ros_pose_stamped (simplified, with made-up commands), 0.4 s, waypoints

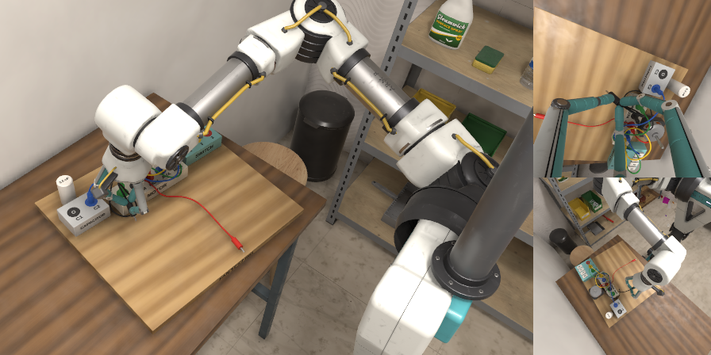R 577 48 979, 21 -12 -97, 92 -31 24, 11, tips 0 -22 200, 7 -1 196, -7 -2 196. Camera 64 488 1807, 30 -60 -74, -81 -57 13
pose: {position: {x: 0.5770, y: 0.0479, z: 0.9794}, orientation: {x: 0.809, y: 0.575, z: 0.052, w: 0.111}}
gripper: {position: 0.0111}
thumb: {thumb_x: 0.0000, thumb_y: -0.0219, thumb_z: 0.1998}
index: {index_x: 0.0068, index_y: -0.0014, index_z: 0.1965}
middle: {middle_x: -0.0068, middle_y: -0.0015, middle_z: 0.1959}

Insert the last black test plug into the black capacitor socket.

pose: {position: {x: 0.6576, y: 0.0753, z: 0.9890}, orientation: {x: 0.782, y: 0.520, z: 0.189, w: 0.289}}
gripper: {position: 0.0170}
thumb: {thumb_x: 0.0000, thumb_y: -0.0222, thumb_z: 0.1994}
index: {index_x: -0.0108, index_y: -0.0034, index_z: 0.1897}
middle: {middle_x: 0.0108, middle_y: -0.0028, middle_z: 0.1893}
